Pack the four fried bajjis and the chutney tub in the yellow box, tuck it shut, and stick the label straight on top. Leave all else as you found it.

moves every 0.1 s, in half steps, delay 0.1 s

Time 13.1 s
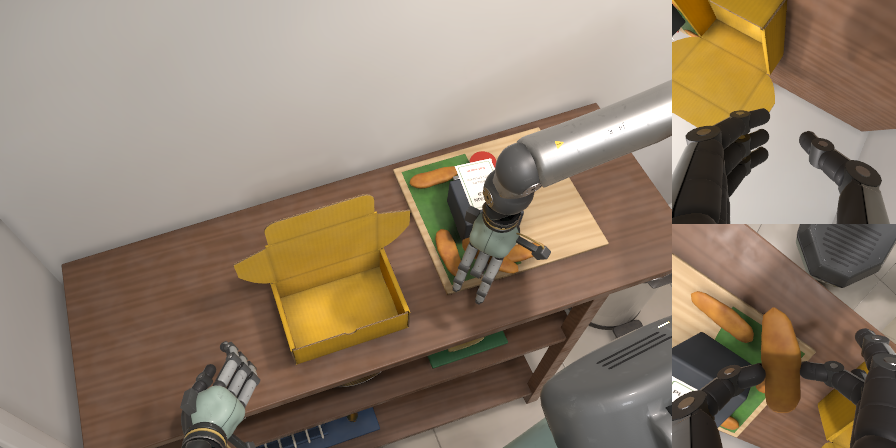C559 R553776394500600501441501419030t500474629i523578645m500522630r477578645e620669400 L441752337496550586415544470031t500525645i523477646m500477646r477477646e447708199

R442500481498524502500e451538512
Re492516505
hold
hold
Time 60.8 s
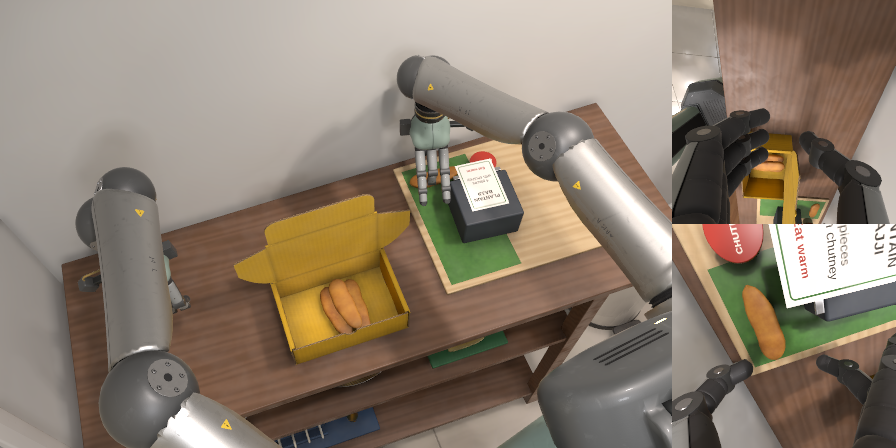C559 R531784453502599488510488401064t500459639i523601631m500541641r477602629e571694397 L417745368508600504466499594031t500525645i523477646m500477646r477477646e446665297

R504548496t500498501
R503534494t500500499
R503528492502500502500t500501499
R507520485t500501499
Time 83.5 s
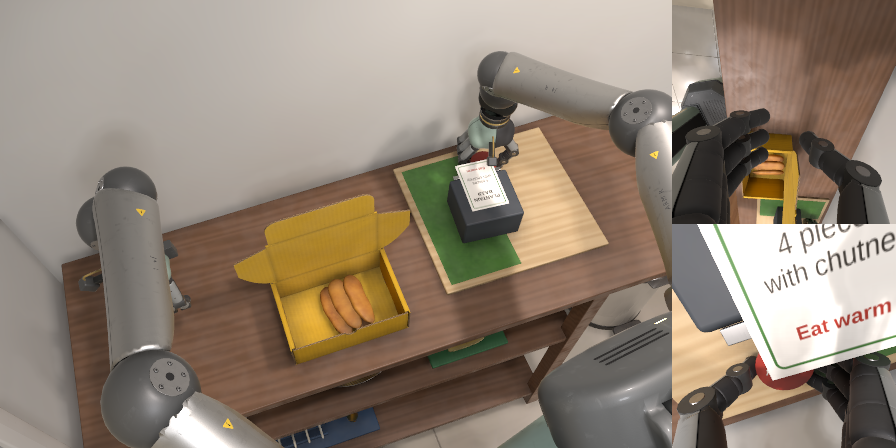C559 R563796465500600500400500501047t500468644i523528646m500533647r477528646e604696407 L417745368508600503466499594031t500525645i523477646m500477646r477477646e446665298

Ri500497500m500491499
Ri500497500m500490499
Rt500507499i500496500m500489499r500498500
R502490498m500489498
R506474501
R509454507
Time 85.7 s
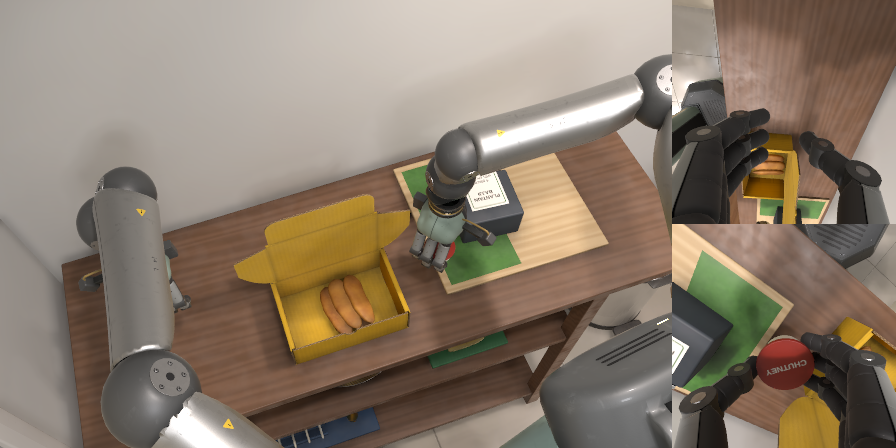C559 R530771396500600501452501412045t500469645i523526646m500532647r477524646e599673402 L417745368508600503466499594031t500525645i523477646m500477646r477477646e446665298

R370506443500446500500
R367508454500448500500t500506499m500491498r500501500
R368510456500448500500
R374508459500450502500
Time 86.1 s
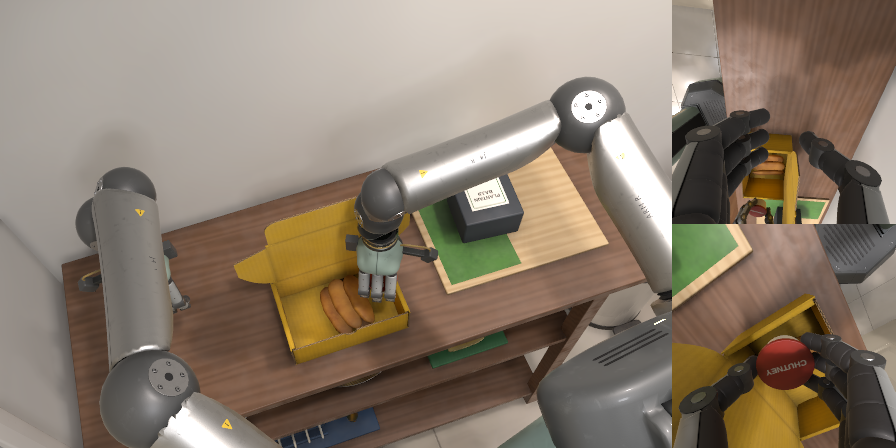C559 R502773384501600500491500400045t500469645i523526646m500532647r477524646e571674392 L417745368508600503466499594031t500525645i523477646m500477646r477477646e446665298

R386506462500454502500
R407504468500460502500
R432502478500472502500t500507499m500490498r500499500
R459500488500482502500
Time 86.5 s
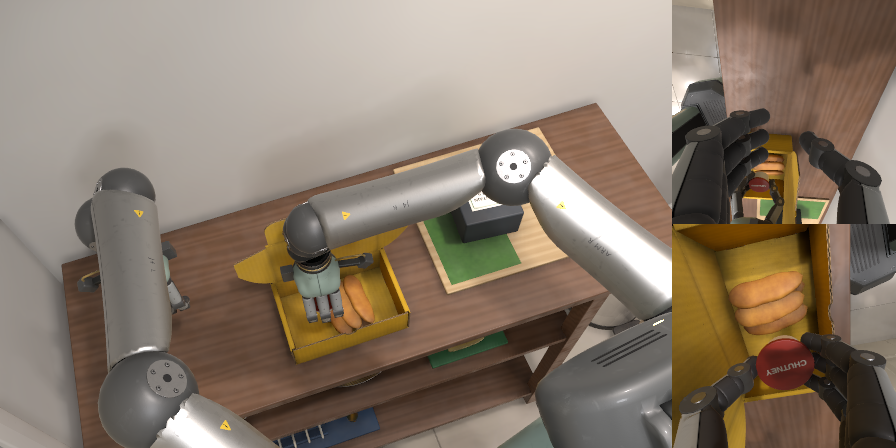C559 R477775376501600500526500403045t500469645i523526646m500532647r477525646e548678375 L417745367508600504466499594031t500525645i523477646m500477646r477477646e446665298

R483500493
Rm500491498
hold
Rt500506499m500493499r500501500
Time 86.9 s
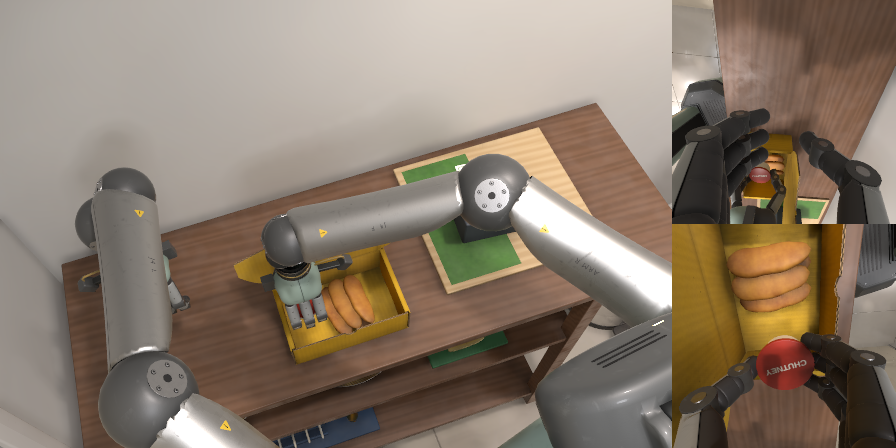C559 R470776374501600500533500406045t500469645i523526646m500532647r477524646e543680369 L417745368508600504466499594031t500525645i523477646m500477646r477477646e446665298

R504498500500500502500t500505499
Rm500492499
R506514501m500490498
R508534503500502500500
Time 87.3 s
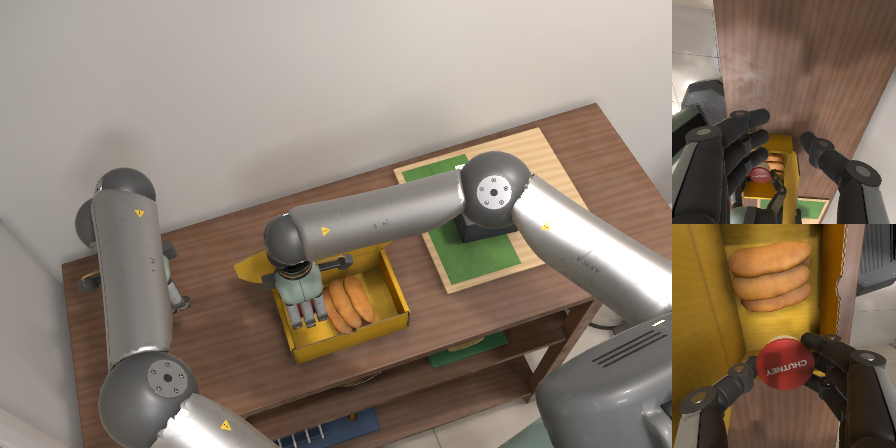C559 R471776374500600500533500406046t500469645i523526646m500532647r477525646e543680370 L417745368508600504466499594031t500525645i523477646m500477646r477477646e446665298

R508556503
R506570501500502502500t500506499
R504570500t500507499r500499500
R504554500
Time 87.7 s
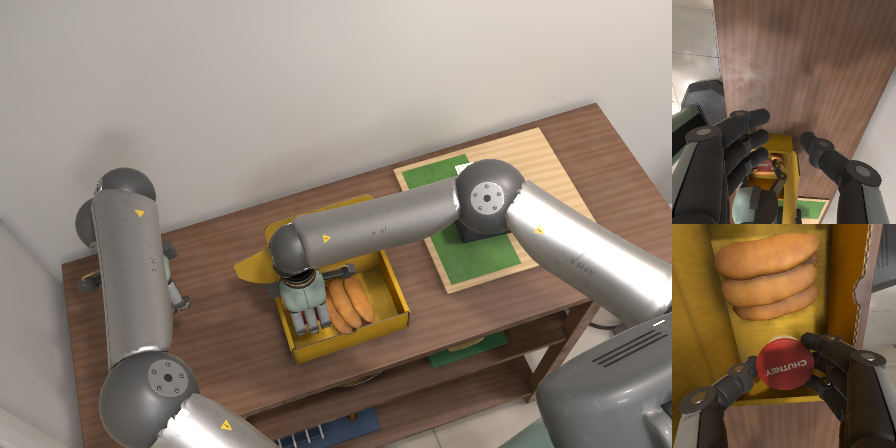C559 R471787375500600500532500405045t500469645i523526646m500532647r477525646e543687371 L417745368508600504466499594031t500525645i523477646m500477646r477477646e446665298

R504540500
R504528500e493536495
R502516500t500506499m500492499
hold
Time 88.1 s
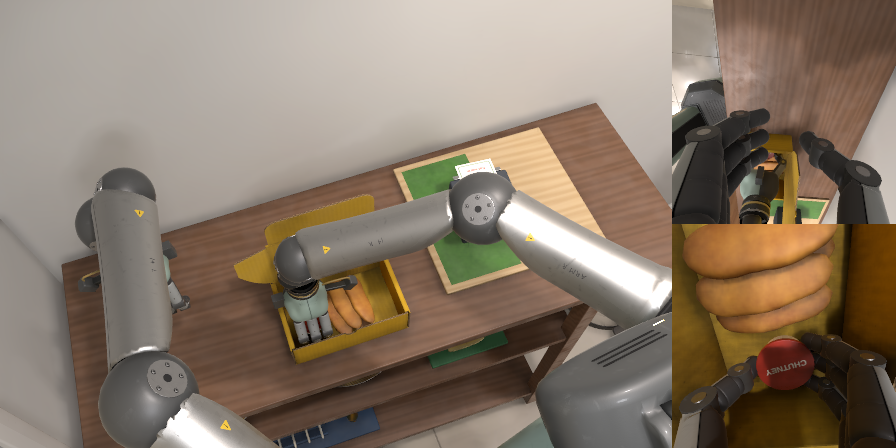C559 R471797375499600500532500405045t500469645i523526646m500532647r477524646e541695371 L417745368508600504466499594031t500525645i523477646m500477646r477477646e446665298

R504498500t500505499r500501500
Rm500491498
Ri500499500m500492499
Rt500502500m500497500
R504496498t500499500i500501500m500501500r500499500
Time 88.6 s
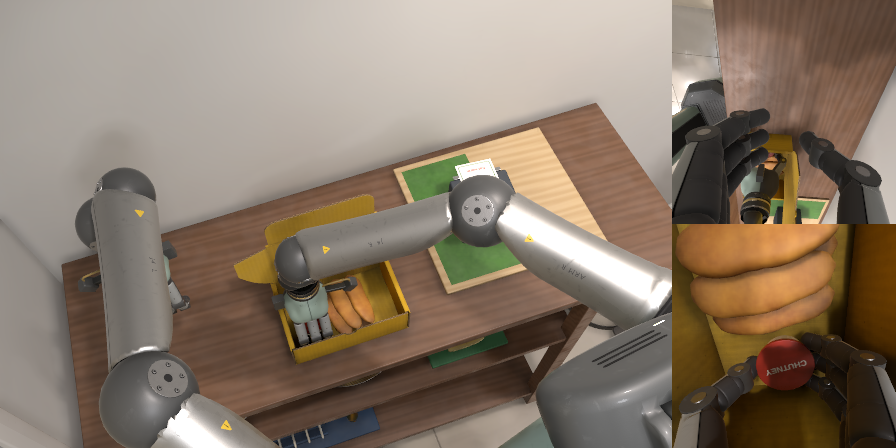C559 R471798375499600500532500405046t500469645i523526646m500532647r477525646e542696371 L417745368508600504466499594031t500525645i523477646m500477646r477477646e446665298

Rr500501500
R504496500t500499500i500501500m500501500
R504494500t500499500i500501500r500502500
Rt500498500i500503500m500502500r500503500
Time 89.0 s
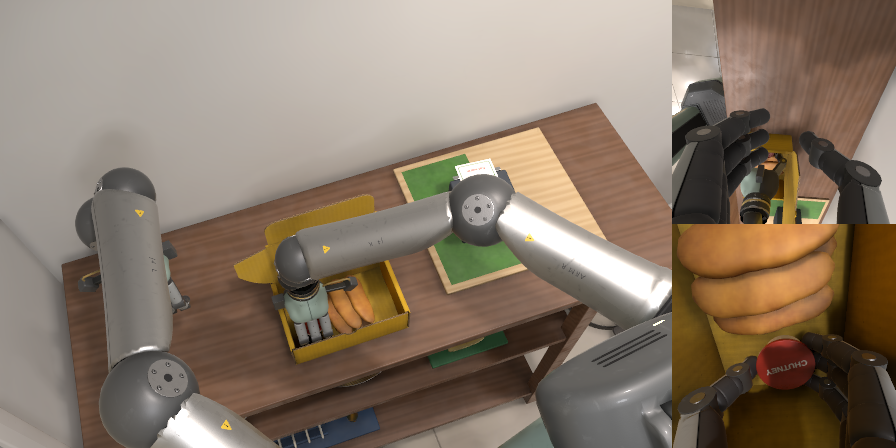C559 R471798375499600500532500405049t500467645i523527646m500534647r477525646e542695371 L417745368508600503466499594031t500525645i523477646m500477646r477477646e446665298

R502486498t500494500i500508500m500506500r500507500
R502476498t500490499i500511500m500509499r500513500
R504466498t500491499i500511500m500508499r500513500
R504460500t500495500m500504500
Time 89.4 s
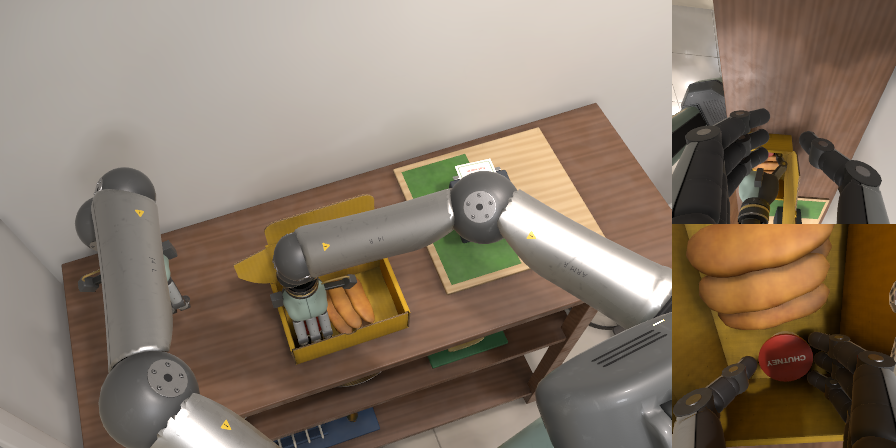C559 R471794375499600500532500405062t500461645i523535646m500541647r477534646e542694372 L417745368508600504466499594031t500525645i523477646m500477646r477477646e446665298

R504448500m500501500
R504436500m500499500
R504442500m500498500
R504456500
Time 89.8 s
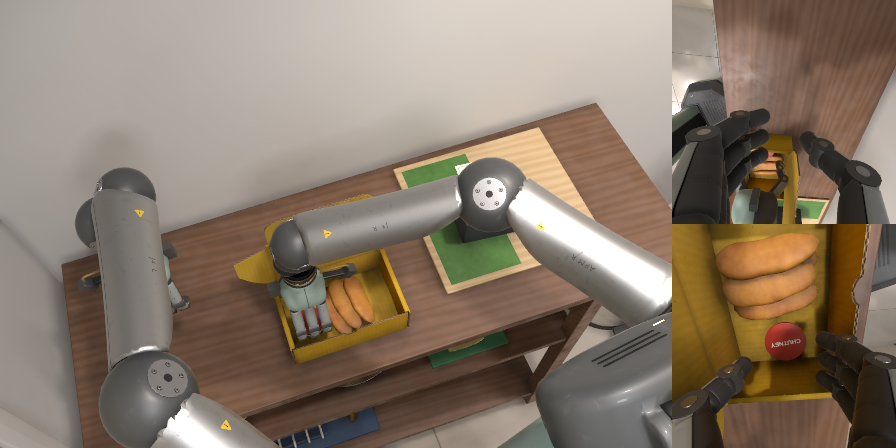C559 R471783375499600500532500405067t500457645i523540646m500543647r477541646e543687372 L417745368508600504466499594031t500525645i523477646m500477646r477477646e446665298

R504474498
hold
hold
R504498500
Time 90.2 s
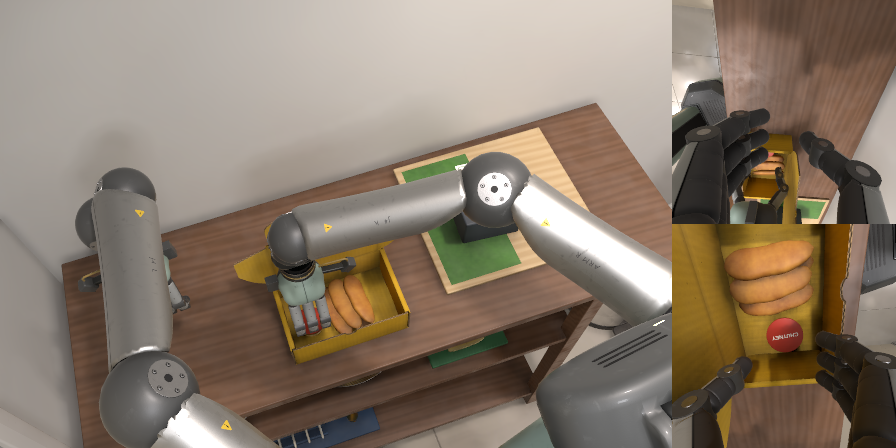C559 R471779375499600500532500405066t500457645i523540646m500542647r477541646e544683372 L417745368508600504466499594031t500525645i523477646m500477646r477477646e446665298

R504496500t500501500i500499501m500499500r500499501 L506498497
R519486506t500505500i500495501m500496500r500495501 L522498500
R539474513t500508500i500492500m500492500r500492500 L543500504
R566458524498500502500t500511500i500489500m500489500r500489500 L569502506
R589446532498500504500t500512500i500488500m500488500r500489500 L591504510
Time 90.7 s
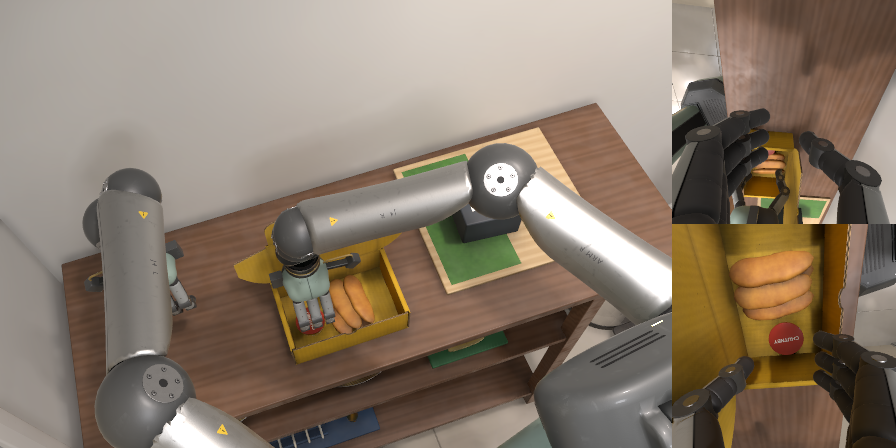C559 R475776376499600500532500405060t500461645i523536647m500538647r477537647e548681375 L421745368508600504466499594031t500525645i523477646m500477646r477477646e446664296

R602436537498500504500t500512500i500490500m500488500r500489500 L606504517498500500500
R610432538498500504500t500503500i500498500m500498500r500498500e612450558 L611506524
R610432538498500504500t500501500i500499500m500499500r500499500e615452546 L582506545500502498500
R610430540498500504500t500502500i500498500m500497500r500497500e619442529 L544504566
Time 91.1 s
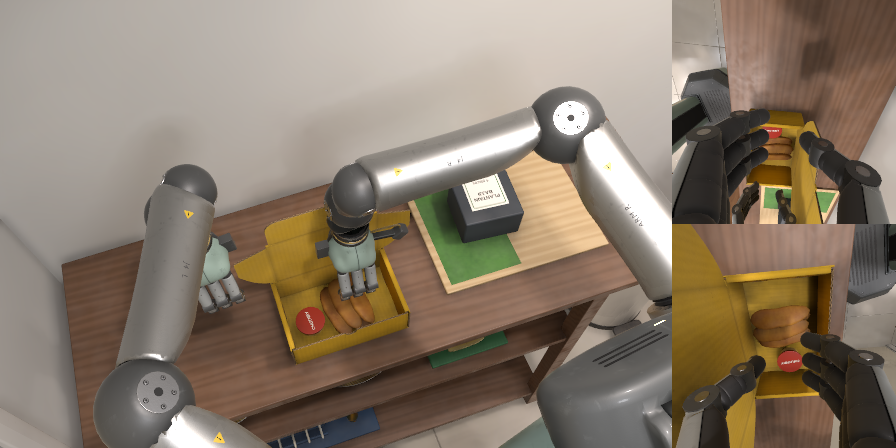C559 R495763384496600499532501405036t500472645i523525647m500526647r477526647e570670390 L442747372507600503466500594031t500525645i523477646m500477646r477477646e446664296

R604432545498500504500i500498500m500498500r500498500e614444516 L512502565
R599436551498500502500t500506498i500497499m500497499r500497499e609460510 L496500549
R562456565498500500500t500502500i500498500m500498500r500499500e565484506 L492500525
R511480579498500500500t500502500m500498500r500498500e506500501
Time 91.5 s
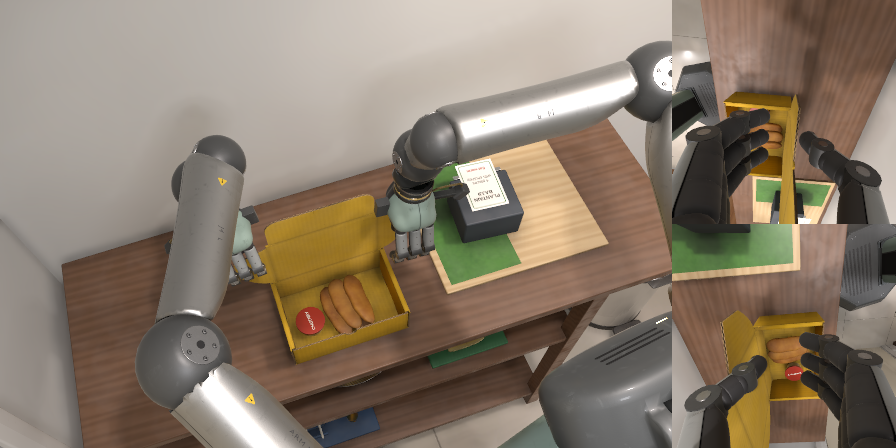C559 R518749394492600498532501405033t500474645i523524647m500525647r477524647e597659395 L447748385509600502466501594031t500525645i523477646m500477646r477477646e454666309

R480498572t500499500i500500501m500499500r500500501
R475506552t500500501
R484504528
Ri500500499
